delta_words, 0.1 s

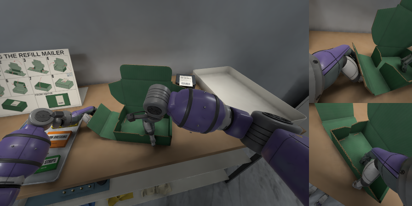R -18 442 284, 10 94 -34, -29 35 89, 69, tips 15 5 124, 21 88 125, 4 89 125, -13 90 121. L -236 451 369, 74 67 -7, -10 1 -100, 25, tips 13 -19 124, 14 -75 125, 6 -43 74, -10 -40 66. Base. Head -4 42. Camera 474, 0 67 74, 100 0 0

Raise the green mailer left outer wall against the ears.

R right 1 down 13 near 3 tipnear 2 tipright 1 open 10t500500500i502519497m500501500r500499500 L right 23 up 20 near 1 tipleft 1t501501500i501500500m500500501r500500500 B500500500
